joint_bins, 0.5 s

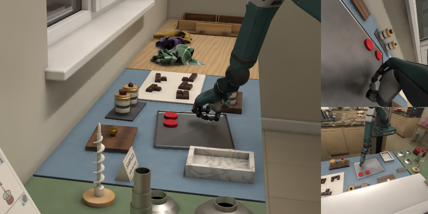R joints 57 57 105 -24 -33, 374 -490 795, -18 -32 -93, 86 -51 1, 6, tips 18 31 106, 18 61 108, 7 44 68. Torso joints 681. Camera 643 1232 1439, -6 -94 -33, -100 5 4

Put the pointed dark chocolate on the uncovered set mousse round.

129 127 124 141 156 8 128 128 128 128 128 128 128 128 128 128
